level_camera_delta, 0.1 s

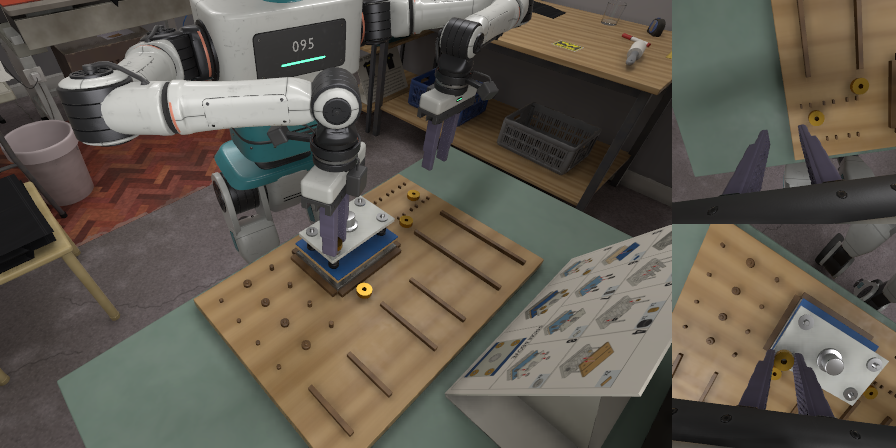R 4 497 477, 0 100 0, 41 0 91, 27. L 228 516 752, 0 100 0, -74 0 -68, 42. Base. Camera 619, 1 69 72, 100 -1 0

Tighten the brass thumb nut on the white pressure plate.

R500500500500555500495 L500500500 B500500500
